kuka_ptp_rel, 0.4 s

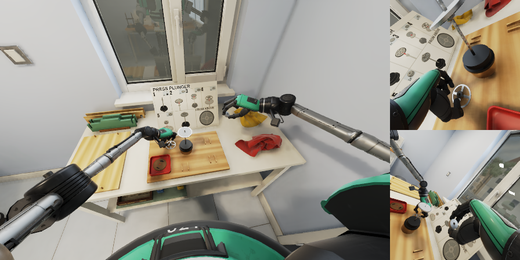R joints 33 66 -43 91 140 -40 -81, 516 -231 1041, 31 48 -82, 43 70 57, 17, tips 15 30 124, 24 63 125, 6 62 126, -11 43 56, -22 42 51. L joints 47 15 -61 45 76 -35 -42, 581 66 793, 5 -4 -100, -65 76 -6, 17, tips 17 -24 107, 17 -70 108, 6 -43 74, -10 -40 66, -21 -39 60. Torso joints 377. Base. Head -9 47. Camera 88 -12 1435, 66 -10 -74, -15 -99 0

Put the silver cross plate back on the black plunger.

R: GRIP(2.4)
L: PTP_REL {A1 -0.41, A2 -1.27, A3 0.56, A4 -2.31, A5 0.97, A6 0.92, A7 -2.45}
L: GRIP(17.6)
